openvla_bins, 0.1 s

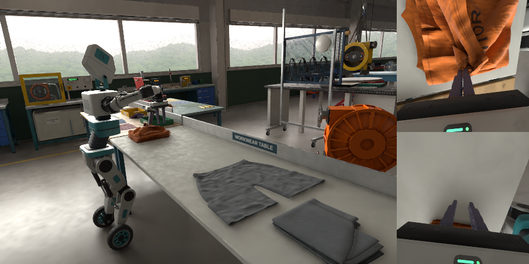R -295 -79 2009, 6 96 26, -84 19 -51, 37. L -473 -74 2443, -19 98 8, -78 -10 -62, 4. Base. Camera 1417, -5 -97 -25

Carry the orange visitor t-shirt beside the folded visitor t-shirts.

128 128 128 128 128 128 73 129 130 130 128 131 130 0 128 128 128
